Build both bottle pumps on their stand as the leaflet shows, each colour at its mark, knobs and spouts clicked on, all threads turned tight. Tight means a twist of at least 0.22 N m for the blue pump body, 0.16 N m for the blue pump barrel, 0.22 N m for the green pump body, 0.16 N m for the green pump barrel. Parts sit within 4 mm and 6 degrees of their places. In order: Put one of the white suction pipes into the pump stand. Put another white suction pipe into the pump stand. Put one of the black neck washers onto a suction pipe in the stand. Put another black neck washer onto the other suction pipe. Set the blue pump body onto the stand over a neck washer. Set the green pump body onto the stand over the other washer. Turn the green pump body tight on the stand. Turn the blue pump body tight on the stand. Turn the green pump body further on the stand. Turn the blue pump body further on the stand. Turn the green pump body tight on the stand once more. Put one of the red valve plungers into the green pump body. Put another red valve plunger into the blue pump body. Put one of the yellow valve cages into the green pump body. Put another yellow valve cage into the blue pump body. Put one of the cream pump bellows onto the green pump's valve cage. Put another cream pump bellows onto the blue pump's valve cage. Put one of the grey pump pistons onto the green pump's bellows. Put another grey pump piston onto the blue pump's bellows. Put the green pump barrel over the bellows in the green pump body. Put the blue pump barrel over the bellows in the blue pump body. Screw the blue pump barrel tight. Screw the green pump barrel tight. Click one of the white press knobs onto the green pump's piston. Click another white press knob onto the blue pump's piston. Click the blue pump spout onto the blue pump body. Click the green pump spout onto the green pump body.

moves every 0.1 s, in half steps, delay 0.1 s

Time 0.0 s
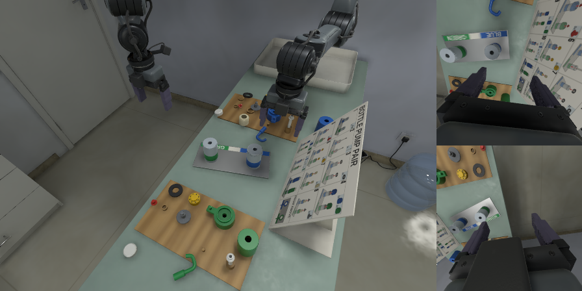C549 R446612391500600500411500545094e441510457 L543621369500600500589500455094e595580441

hold
B501499502
B503495508
B505490516
B508485524
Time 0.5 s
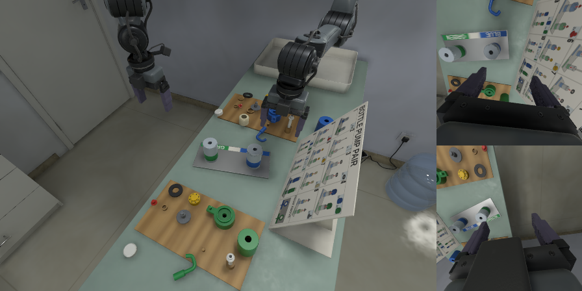C549 R447612389500600500410500544094e441510456 L544621368500600500590500456094e594580442

B511480531
B513476538
B516472545
B519468551
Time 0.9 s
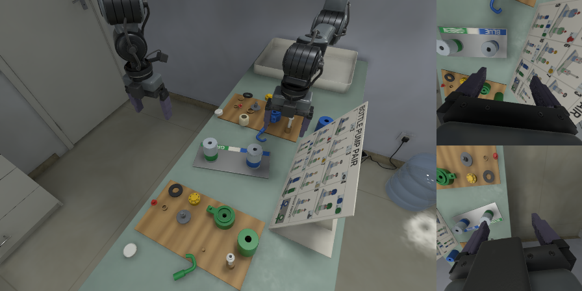C549 R448612378500600500406500534094e436510444 L547621367500600500594500466094e590580445

B521464557
B522461563
B524458567
B526456571
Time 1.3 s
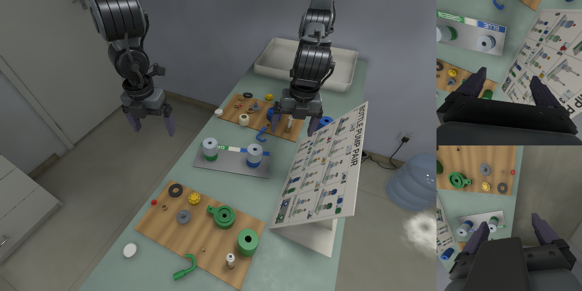C549 R453612358500600500401500516094e429510422 L552621365500600500599500484094e581580450

B528454574
B529453577
B530452579
B530451581
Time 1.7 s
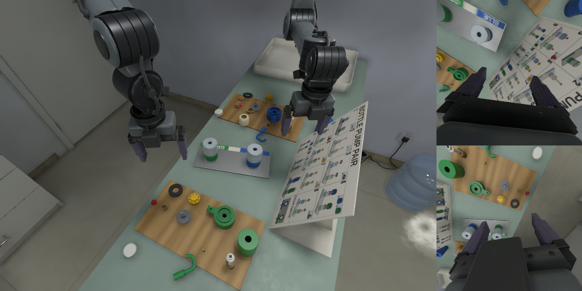C549 R465612334500600500400500493094e426510391 L559621364500600500600500507094e568580453

B530450581
B530451580
B530452579
B529453577
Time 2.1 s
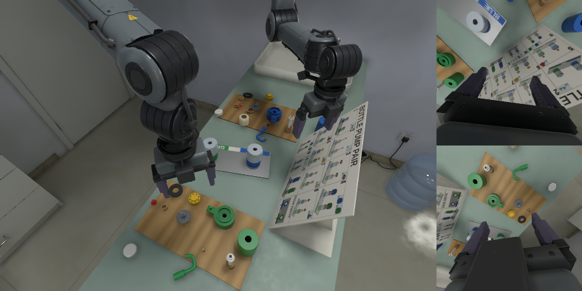C549 R483612312500600500405500468094e432510358 L567621365500600500595500532094e553580453

B528454575
B526456571
B524458567
B523461562
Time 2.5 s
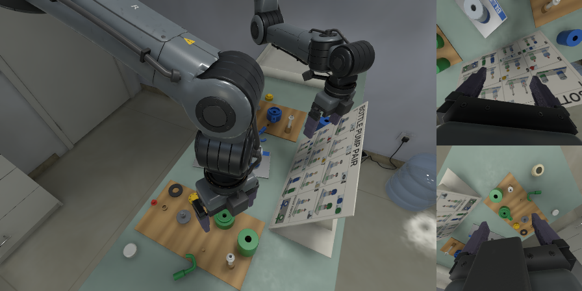C549 R504612297500600500415500447094e444510330 L574621368500600500585500553094e540580450

B521465557
B518469552
B516472545
B514476538
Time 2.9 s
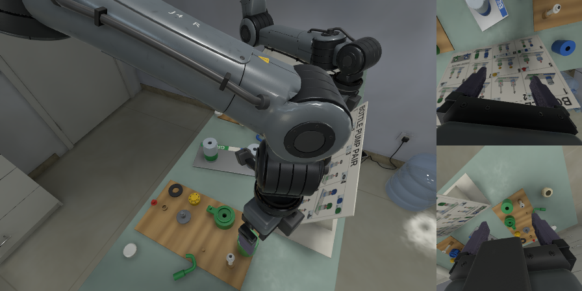C549 R521612289500600500424500435094e458510310 L579621370500600500576500565094e531580446

B511480531
B508485524
B505490516
B502495509
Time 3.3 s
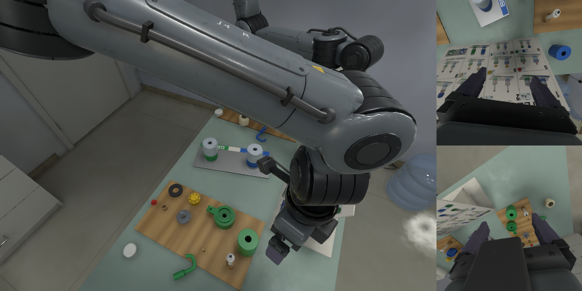C549 R532612286500600500432500427094e467510300 L581621372500600500568500573094e526580443

hold
hold
hold
hold
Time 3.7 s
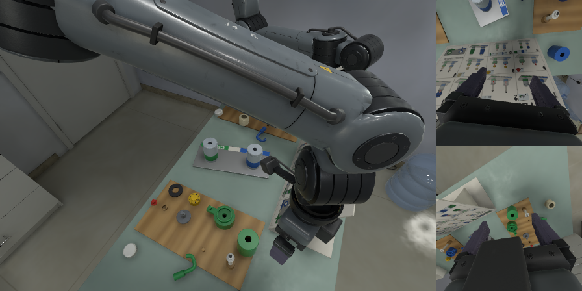C549 R533612286500600500432500426094e469510299 L581621373500600500568500574094e525580442

R499508496500520500500 L499502506500500500460
R497518493500542500460 L497504514500500500460
R494528489500558500460 L495506526500500500460
R491538482500570500460 L494508533
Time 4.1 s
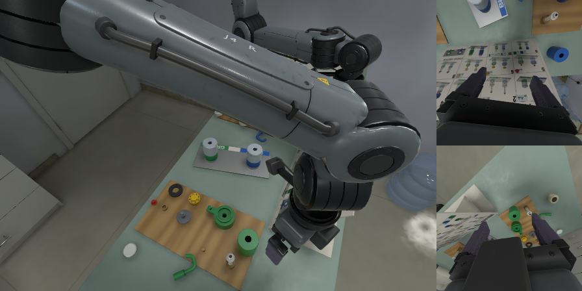C549 R533615285500600500418500443094e469512299 L581621375500600500568500574094e524580443

R486550477500582500500 L490512543
R484558477500586500500 L489514551500500500460
R482558476500580500460 L491516551500500500467
R486550479498568498472 L491514547
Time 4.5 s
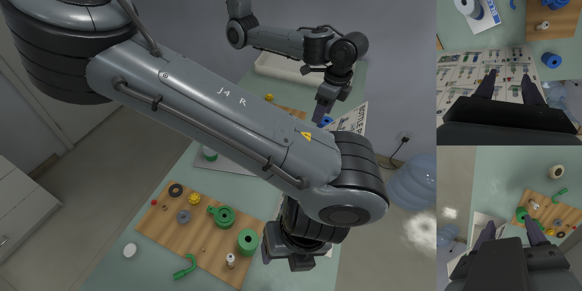C549 R530624280500600501400500494064e469522302 L579624384500600500567500574054e519582450

R486546479498564498500 L492514545
R477550482500562500500 L489518547
R470552486500562500500 L491518549502498500500
R469548490500558500500 L489518551
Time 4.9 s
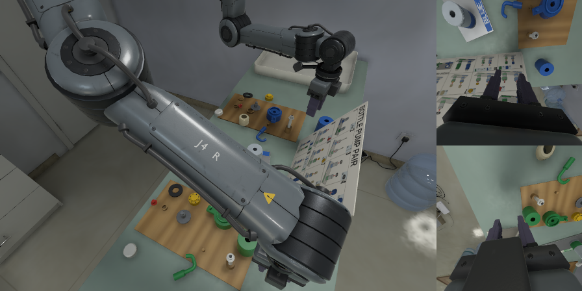C549 R526636276500600500411500545036e468536307 L577627394500600500568500574036e513583457

R463544493500552500500 L488522555
R461536501498542500500 L487526559
R456522508498524500500 L487530561
R456504518500510500500 L489532557
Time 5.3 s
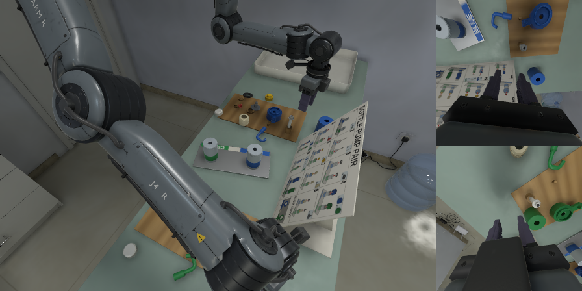C549 R517646276500600501436499577036e458550312 L574633408500600500567500574036e506584464

R458490527 L491532551
R461486535 L492532543
R466486539 L493534535
R475490534e477546557 L496534524
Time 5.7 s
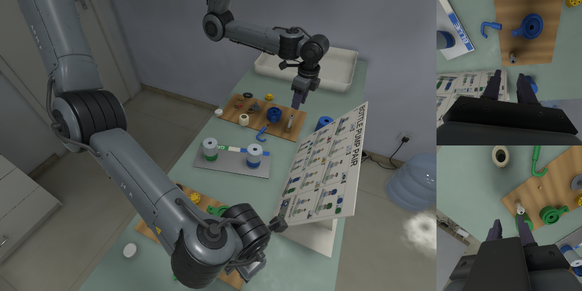C549 R507644282500600500439499579036e444564320 L572640419500600500567500574036e498583469

R485500526e486532544 L497530514
R492512519e489518526 L499526506
R499522508498500500500e491512517 L500520502
R502522502e492508513 L500512500
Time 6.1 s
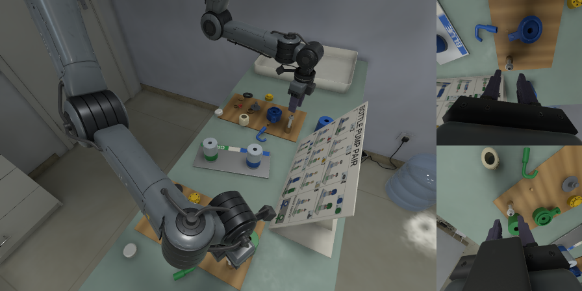C549 R503645287500600500439500579036e440571329 L572647422500600500567500574036e496582470

R502512502e497504506
hold
hold
hold
R502512502 L500514502
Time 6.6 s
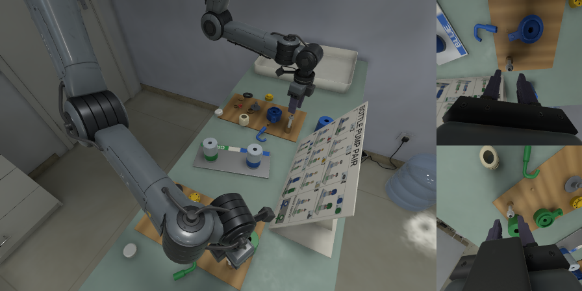C549 R504648287500600500439500579036e439572331 L572647422500600500567500574036e496582470

R501526504e497502506 L500526502498498500500
R499540506502500500500e496504509 L498540500
R499546506e497504508 L498548500500500500500
R500536502e497504506 L500536500
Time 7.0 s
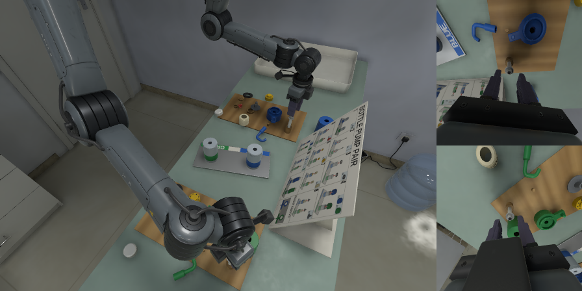C549 R504653288500600500438500579036e439573332 L572653422500600500566500575036e496582470

R500522500e497504506 L500520500
R500510500 L500510500
hold
hold
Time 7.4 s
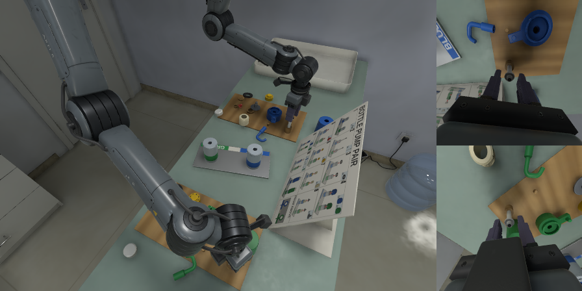C549 R503659288500600501438499579036e439573333 L571659422500600500566500575036e498583470

R500500500498500500464 L500498500500500500464
L500500500
hold
hold
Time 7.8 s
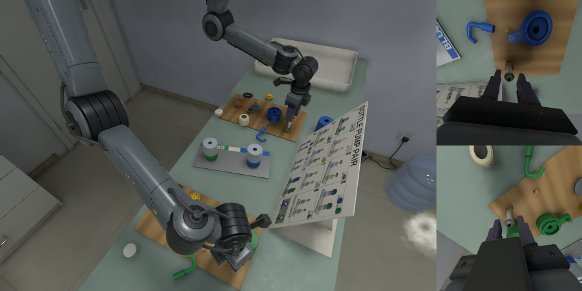C549 R503659288500600500438500579031e438573333 L571659422500600500566500575036e498583470

hold
hold
hold
hold
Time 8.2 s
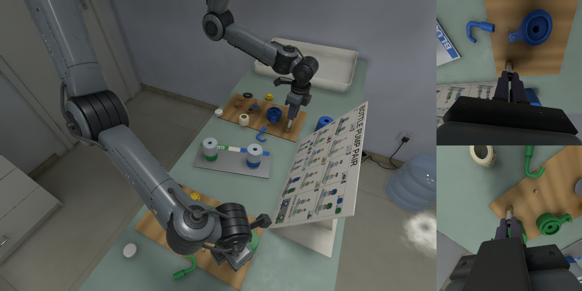C549 R504659288500600500438500579010e438573333 L572659422500600500566500575011e498583470

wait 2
R500476500e503508517 L498486500
R500452500500498500500e505516538 L498472500
R493450507502496500500e504518545 L500460500
R481460517502494500500e498518544 L500452498
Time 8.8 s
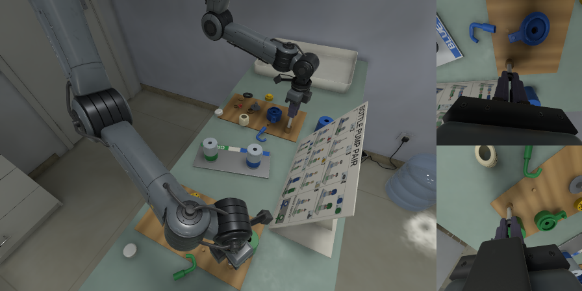C549 R504653288500600500438500578010e438575337 L571656422500600500566500575011e497582470

R459474535500488502500e482524554 L492450490
R441486556500484502500 L481452482
R429496578500480500500 L469456472
R426498592500478500500e456522618 L461456460
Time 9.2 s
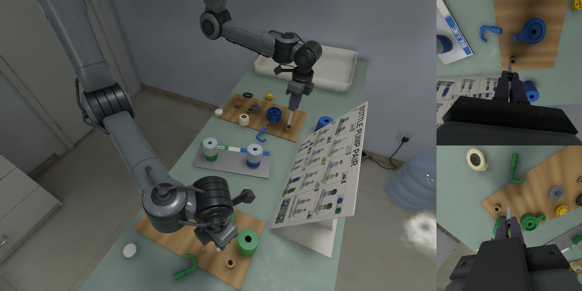C549 R493646298501600500430501572010e435580350 L569643419500600500566500575011e495582471

R429496601502476502500e457514624 L454458453
R438494606502472502500e454502616 L450462450
R449488609500470502500e448494604 L449468448
R457484612500470500500e442486595 L447470445
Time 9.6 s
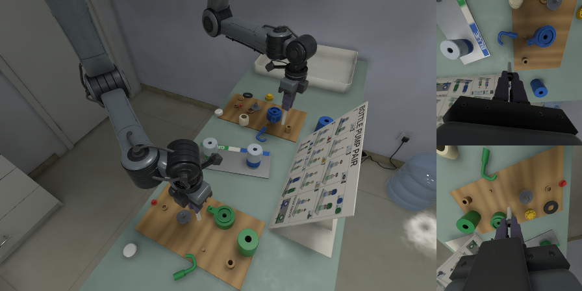C549 R479645320500600500417500556010e425583376 L558634408500600500566500575011e497582475

R470480617502470500500e438480582 L447472444e517504495
R482476619502470500500e439476566 L447476444e518504489
R495470615500470500500e443476546 L445480443e519504485
R505466615500470500500e444478528 L445482443e522504482
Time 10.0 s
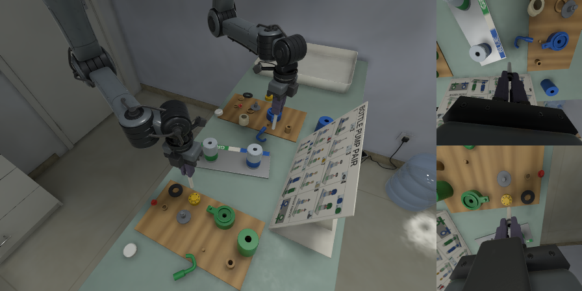C549 R473640346500600500407500536010e411579394 L546629396500600500566500575011e502582475

R518466613502472500500e460484519 L447488444e521504475
R528466611502474500500e483490515 L449494446500500500500e517504473
R540466605502476500500e506498513 L456502453
R545472596502478500500e519504508 L463510461
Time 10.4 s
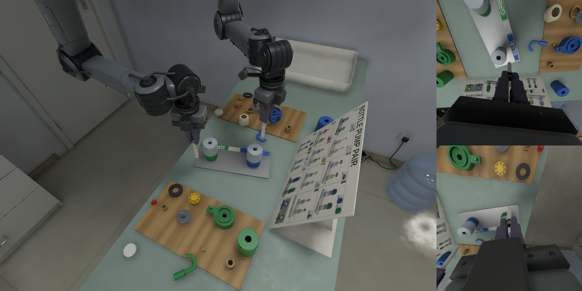C549 R478632371500600500401500515010e401576398 L534626384501600500566499575011e507583470

R545486577500482500500e519510485 L473520473
R537502556500486500500e518514469 L485526483
R521518530502490500500 L494524491
R508526512502494498500 L496518497
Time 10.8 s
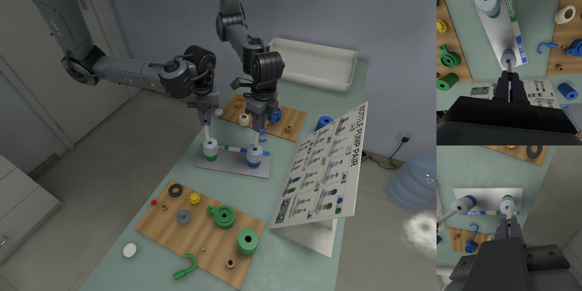C549 R487630387500600500400500502010e405578395 L529631378500600500566500575011e509584466

R502518502 L500510500
R500506498500500500500
hold
R500500500 L500500502
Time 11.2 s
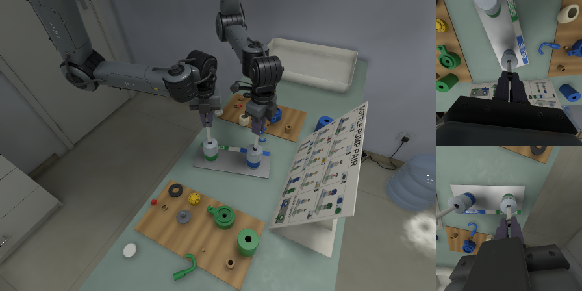C549 R487633387500600500400500500010e406579390 L529633378500600500566500575011e508583466

hold
hold
R500504500500506500500 L500504500500506500500
R500508500500514500500 L500508500500516500500
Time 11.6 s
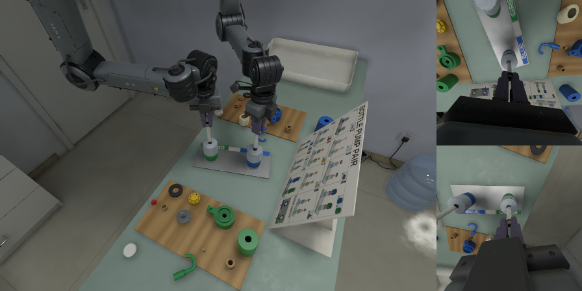C549 R487633387500600500400500501010e406579390 L529633378500600500567500574011e508583466

R500512498500532500500 L498512500500534500500
R502516500500548500500e486504455 L500516500500546500500
R500514500500542500500e485504450 L500514500500542500500
R500508500500530498500e485500463 L500508500500532500500
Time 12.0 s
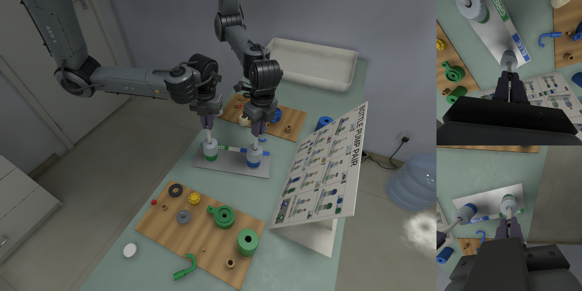C549 R487636387499600500404499528010e404580384 L529636379500600500584500554011e507584466

R500504500500516498500 L500502500500516500500
hold
hold
R500500500500500500500
R500502500 L500502500
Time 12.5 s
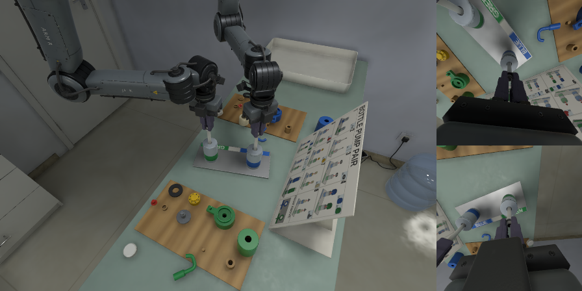C549 R487637387500600500407500538010e402580378 L529637379500600500590500544011e507584466

R500512500 L500514500
R500526500e499502463 L500528500
R500546500e501502439 L500546498
R500562500e506500432 L500560498
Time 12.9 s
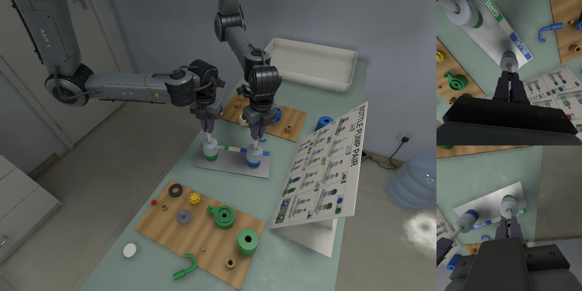C549 R487641387500600500407500538010e402580374 L529641378500600500589500545011e507584466

R500562498e509498443 L500562500
R500552500e507498461 L500554502
R500534500 L500534502
R500518500500500500513 L502516500498502500514
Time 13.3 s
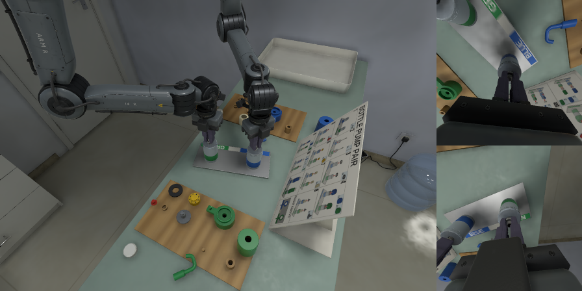C549 R487654387500600500407500538010e404580362 L529654378500600500589500545011e510584465

L502506500
L500502500500500500500
hold
hold
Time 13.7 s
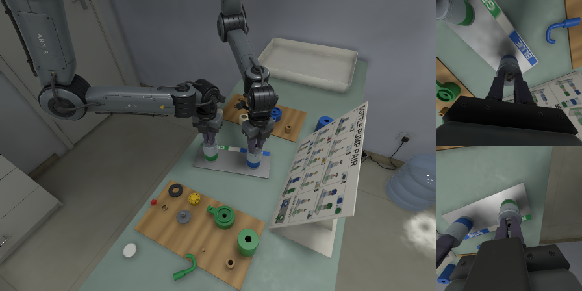C549 R487655387500600500407500538017e405580361 L529655378500600500590500544025e510584465

hold
hold
hold
R500486500 L500474500
R500470500 L501450504500502500540
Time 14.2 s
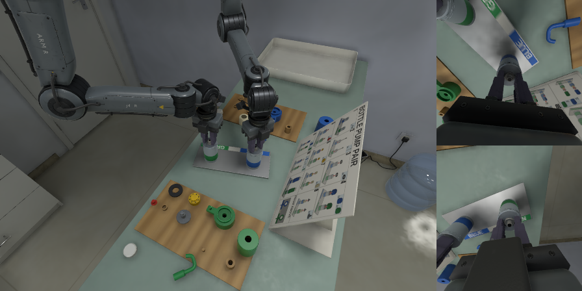C549 R487655387500600500407500538023e405580361 L529654378500600500590500544025e510584465

R501458496 L503440515500506500540
R502452488500500500540 L506444532500510500540
R505454470500500500540 L516470558500516500540
R509460453500500500540e488496543 L526502582500522502527
